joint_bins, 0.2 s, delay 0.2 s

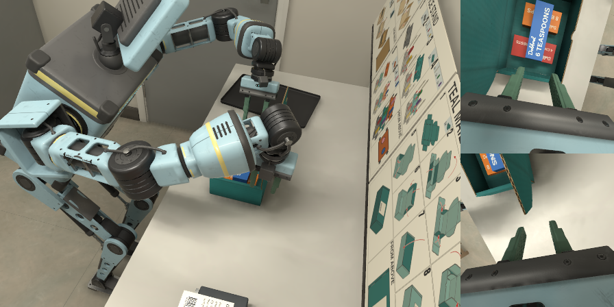R joints 140 23 -86 52 104 -107 -55, 637 -206 183, -9 11 -99, 100 -2 -9, 42. L joints 137 35 -87 92 113 -82 -33, 546 103 139, -2 -37 -93, -100 2 1, 45. Torso joints 297. Base. Camera 702 -868 893, -17 71 -68, 96 26 4

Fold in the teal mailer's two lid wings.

128 128 128 128 128 128 128 97 117 142 141 112 144 124 101 97 128 128 128 128
